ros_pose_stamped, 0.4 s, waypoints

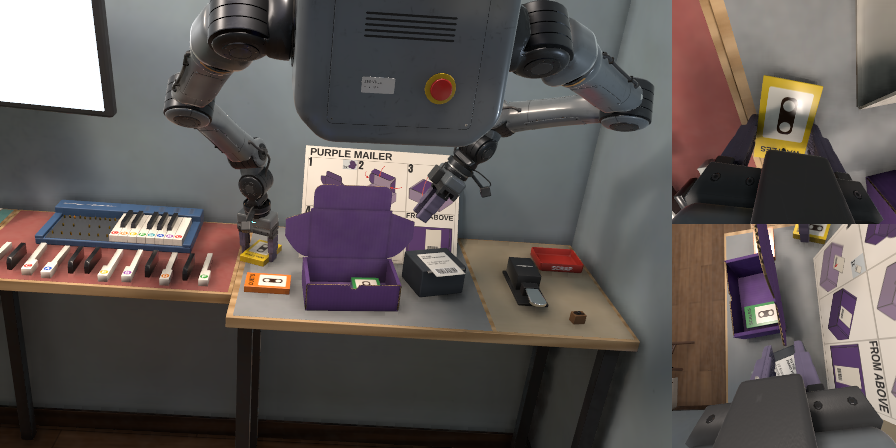R 391 -182 196, 0 53 -85, 100 1 0, 29. L 515 205 15, 12 -6 -99, -45 -89 0, 68. Base. Camera -1094 212 835, 90 -11 -41, -9 -99 8
right_pose: {position: {x: 0.3912, y: -0.1823, z: 0.1964}, orientation: {x: -0.678, y: -0.682, z: -0.194, w: 0.195}}
right_gripper: {position: 0.0294}
left_pose: {position: {x: 0.5153, y: 0.2049, z: 0.0150}, orientation: {x: 0.970, y: -0.232, z: 0.068, w: 0.016}}
left_gripper: {position: 0.0682}
base: {forward: 0.0000, left: 0.0000, turn_left: 0.000}

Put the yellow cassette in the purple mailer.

right_pose: {position: {x: 0.3913, y: -0.1826, z: 0.1965}, orientation: {x: -0.678, y: -0.682, z: -0.194, w: 0.195}}
left_pose: {position: {x: 0.5140, y: 0.2054, z: 0.0400}, orientation: {x: 0.970, y: -0.232, z: 0.069, w: 0.016}}
left_gripper: {position: 0.0560}
